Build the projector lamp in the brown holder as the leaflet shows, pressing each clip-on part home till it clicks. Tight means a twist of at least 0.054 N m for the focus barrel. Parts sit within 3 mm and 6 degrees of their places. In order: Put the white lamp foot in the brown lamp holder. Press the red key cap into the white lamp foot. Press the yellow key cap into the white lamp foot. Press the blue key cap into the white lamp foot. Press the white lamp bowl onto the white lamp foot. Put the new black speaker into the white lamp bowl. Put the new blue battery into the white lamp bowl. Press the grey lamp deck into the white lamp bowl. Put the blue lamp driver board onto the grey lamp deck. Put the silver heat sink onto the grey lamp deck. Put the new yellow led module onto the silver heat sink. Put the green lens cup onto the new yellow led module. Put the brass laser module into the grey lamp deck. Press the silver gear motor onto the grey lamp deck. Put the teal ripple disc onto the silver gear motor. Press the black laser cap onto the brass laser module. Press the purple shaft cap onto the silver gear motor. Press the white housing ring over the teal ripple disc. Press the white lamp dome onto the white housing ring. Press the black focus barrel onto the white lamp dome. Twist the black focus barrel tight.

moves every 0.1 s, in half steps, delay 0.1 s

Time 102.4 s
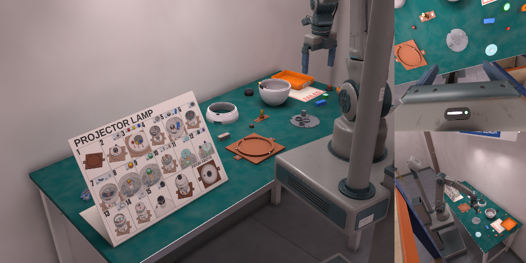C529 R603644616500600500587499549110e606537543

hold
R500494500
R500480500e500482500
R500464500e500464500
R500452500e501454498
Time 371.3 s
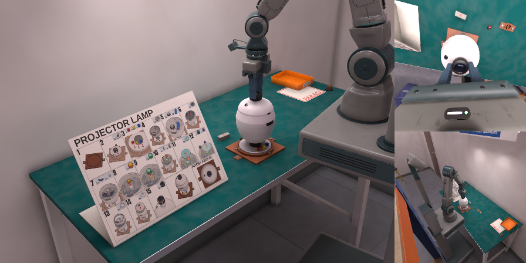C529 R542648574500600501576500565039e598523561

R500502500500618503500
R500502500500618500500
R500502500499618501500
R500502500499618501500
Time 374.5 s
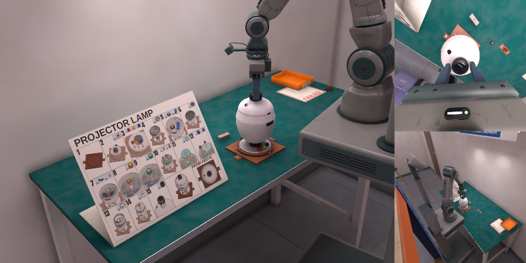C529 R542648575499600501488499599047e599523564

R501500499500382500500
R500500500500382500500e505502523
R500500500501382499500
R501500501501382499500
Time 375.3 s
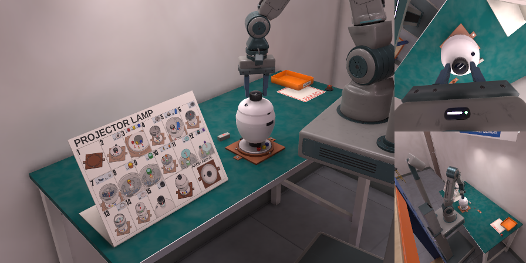C529 R542648574499600501404500474047e601524573

R501500501500418500500
R500500500500448500500
R500500500
R500500500500494500500
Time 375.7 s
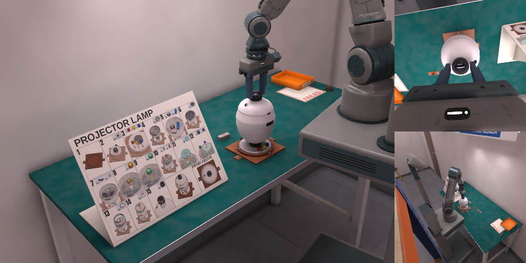C529 R542648574499600501423500437047e602525576

hold
hold
R500500500500502500497
hold
hold
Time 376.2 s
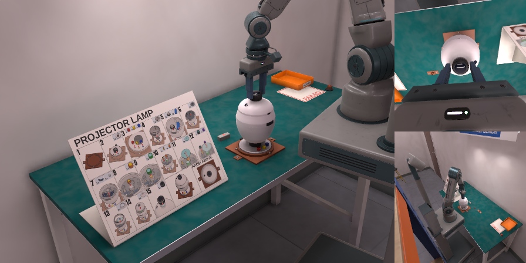C529 R542648574499600501423500437047e602525576

hold
hold
R500500500500500500497
hold
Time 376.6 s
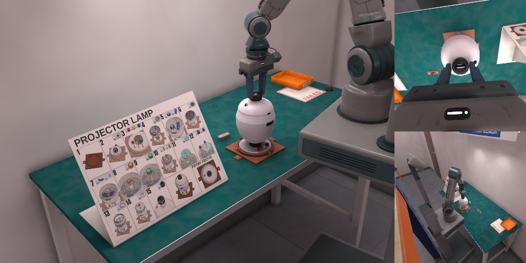C529 R542648574499600501422500437041e602525576

R500500500500500500497
hold
R500500500500500500497
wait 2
R500500500500512500500
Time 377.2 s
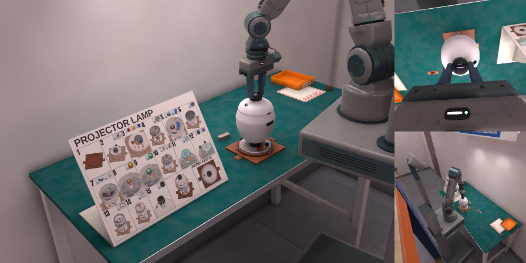C529 R542648574499600501422500437039e602525576

R500500500500536500500
R500500500500566500500
R500502500500594500500
R500502500500610500500
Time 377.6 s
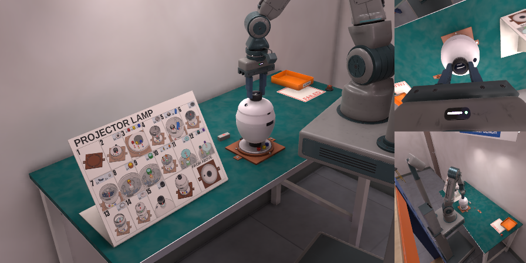C529 R542648574499600501406500466039e601524572

R500502500500616500500
R500502500499618501500
R500502500499618501500
R500502500500618500500
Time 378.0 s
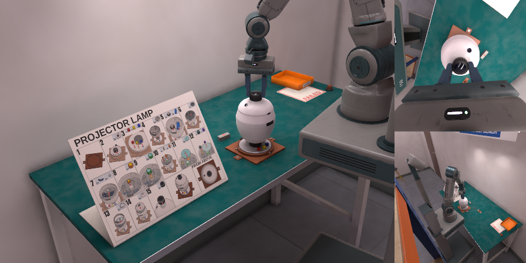C529 R542648574499600501412499548039e599524567

R500502500500618500500
R500502500500618500500
R500502500500618500500
R500502500500618500500
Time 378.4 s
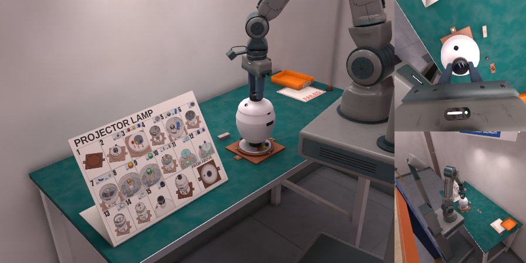C529 R542648574500600501479499598039e598523564

R500502500501618501500
R500502500501618501500
R500502500499618501500
R500502500499618501500
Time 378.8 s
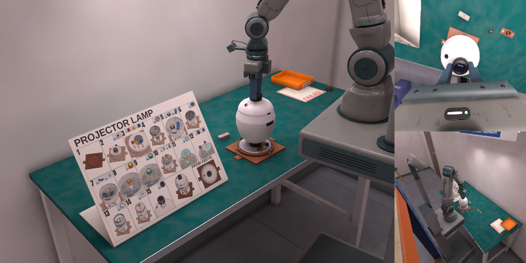C529 R542648574499600501561499580039e597523561

R500502500500618500500
R500502500500618500500
R500502500499618501500
R500502500500618503500
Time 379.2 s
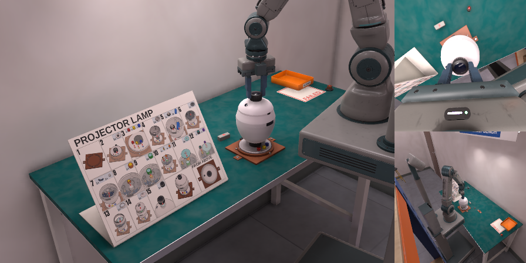C529 R542648575500600501600500506039e597523559

R500502500501618501500e502500496
R500502500500616500500
R500502500499618501500
R500502500500606503500
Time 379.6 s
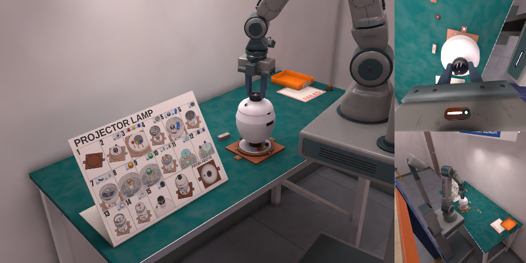C529 R542649575500600501570501429039e596523557

R500500500501582501500
R500500500500552500500
R500500500500524500500
R500500500500506500508
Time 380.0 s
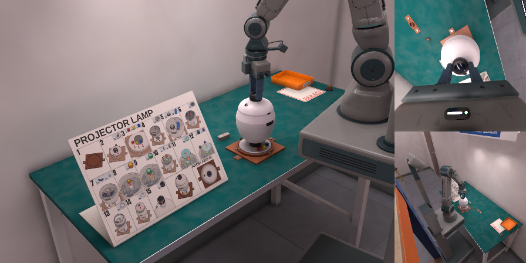C529 R542649574500600501524501403039e596523556

hold
hold
hold
R500500500500486500500
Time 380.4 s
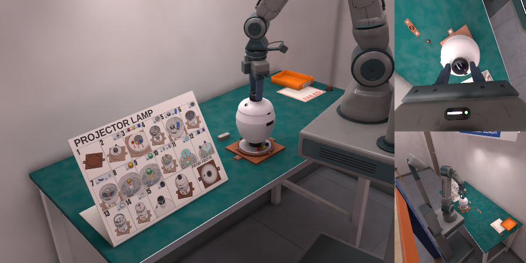C529 R542649574500600501524501403047e596523556

R500500500500464500500
R500500500500434500500
R500500500500406500500
R501500501500388500500
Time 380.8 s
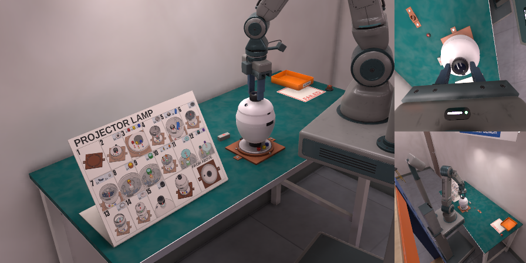C529 R542649574500600501555501417047e596523557

R501500501500384500500
R500498500500382500500
R500498500501382499500
R500500500501382499500
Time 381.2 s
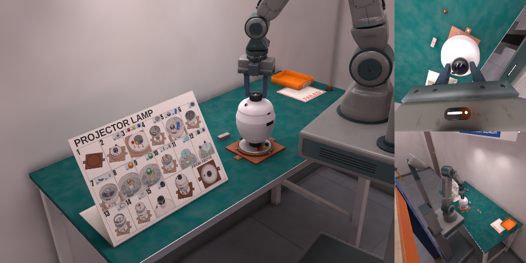C529 R542648574499600501599501487047e597523559

R500500500500382500500
R500500500500382500500
R500500500501382499500
R501500499501382499500
